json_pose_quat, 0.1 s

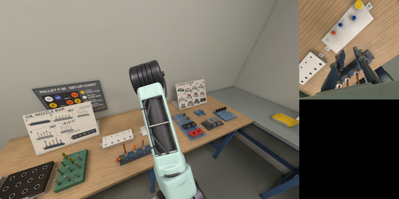R 518 -135 131, -1 1 -100, -47 -88 0, 30. Base. Camera 3 102 740, 77 -31 -55, -37 -93 0
{"arm": {"position": [0.518, -0.135, 0.131], "rotation": [0.003, -0.970, 0.244, 0.004], "gripper": 0.030}, "base": [0.000, 0.000, 0.000]}

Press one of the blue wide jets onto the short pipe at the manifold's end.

{"arm": {"position": [0.546, -0.174, 0.111], "rotation": [0.001, -0.973, 0.231, 0.000]}}
